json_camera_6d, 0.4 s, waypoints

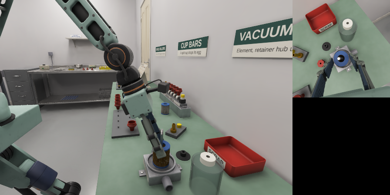R 39 143 436, 39 89 24, -5 28 -96, 62. Camera 366, 0 -96 -29
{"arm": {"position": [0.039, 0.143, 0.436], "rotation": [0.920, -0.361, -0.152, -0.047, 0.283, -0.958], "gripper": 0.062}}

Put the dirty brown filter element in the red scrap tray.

{"arm": {"position": [0.040, 0.143, 0.436], "rotation": [0.921, -0.358, -0.151, -0.047, 0.283, -0.958], "gripper": 0.040}}
